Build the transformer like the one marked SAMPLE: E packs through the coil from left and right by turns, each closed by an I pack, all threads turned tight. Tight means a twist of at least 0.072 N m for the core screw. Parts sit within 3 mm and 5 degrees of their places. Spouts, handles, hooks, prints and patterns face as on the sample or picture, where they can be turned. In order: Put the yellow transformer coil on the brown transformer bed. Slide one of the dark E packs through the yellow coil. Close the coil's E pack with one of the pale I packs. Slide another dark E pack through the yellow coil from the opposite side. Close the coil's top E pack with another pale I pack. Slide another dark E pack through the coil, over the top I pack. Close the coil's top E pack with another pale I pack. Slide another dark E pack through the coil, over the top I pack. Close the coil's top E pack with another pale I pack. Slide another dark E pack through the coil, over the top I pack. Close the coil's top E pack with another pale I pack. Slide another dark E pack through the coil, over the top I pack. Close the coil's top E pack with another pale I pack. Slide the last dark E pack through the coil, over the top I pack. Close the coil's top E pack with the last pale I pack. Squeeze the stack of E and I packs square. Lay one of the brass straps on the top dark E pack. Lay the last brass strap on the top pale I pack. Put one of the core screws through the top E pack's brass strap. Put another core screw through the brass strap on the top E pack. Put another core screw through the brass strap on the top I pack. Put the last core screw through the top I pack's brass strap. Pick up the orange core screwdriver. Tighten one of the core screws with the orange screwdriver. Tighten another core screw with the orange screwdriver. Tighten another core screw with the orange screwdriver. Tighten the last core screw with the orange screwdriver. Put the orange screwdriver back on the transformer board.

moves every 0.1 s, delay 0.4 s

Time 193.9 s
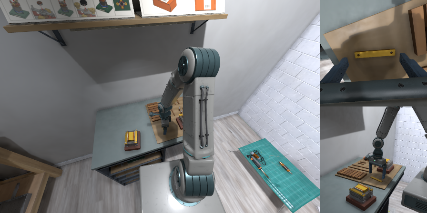C547 R509676356501600500492500600106e529538324

R500511500
R500506500
hold
hold
R500500500500500500490
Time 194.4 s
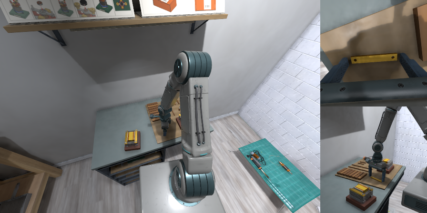C547 R509683357501600500492500600106e526543329

hold
hold
hold
hold
R500489500500500500497
R501477500
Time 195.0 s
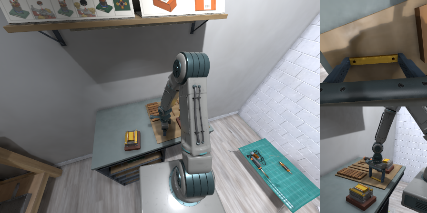C547 R509683357501600500492500600098e526544330

R505462501500503500500
R510455501500507500500
R516460502500513500500
R521473503499518500500
R525485504499520500500
R526490505500521500500
R526492503500521500500
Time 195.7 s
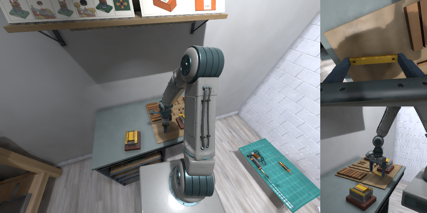C547 R511668357501600500499500600098e533533316

R525493503500521499500
R525494504500520499500
R525494504500520500500
R526494504500521500500
R526494504500521500500
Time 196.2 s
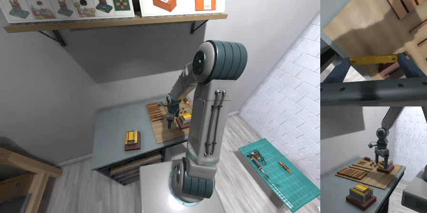C547 R522661358500600500530500595098e537531312

R525494504500520500500
R525494503500520500500
R525494503500521500500
R526494504500521500500
R525495504500521500500
